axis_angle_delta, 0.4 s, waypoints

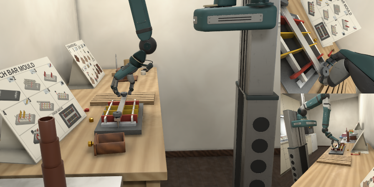R 464 22 82, 6 -19 -98, 95 30 0, 34, tips 15 22 124, 24 71 125, 7 71 125. Base. Camera 183 1248 412, 16 -95 -26, -99 -15 -5

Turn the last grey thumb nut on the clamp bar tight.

position: 0.1 0.1 0.0; rotation: 0.97 -0.19 0.18 0.2; gripper: 2.5; thumb: 0.0 0.4 0.0; index: 0.0 -0.5 0.0; middle: 0.0 -0.5 0.0
base: 0.0 0.0 0.0
